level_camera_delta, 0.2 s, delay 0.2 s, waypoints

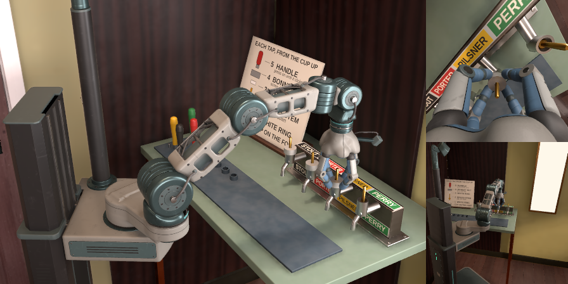R 327 882 1443, 0 100 0, -86 0 -51, 33, tips 0 -26 157, 26 0 157, 0 26 157, -26 0 157. Base. Camera 1011, -1 46 89, 100 2 0

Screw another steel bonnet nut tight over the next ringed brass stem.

R500485500500492500509t500496500i504500500m500504500r495500500
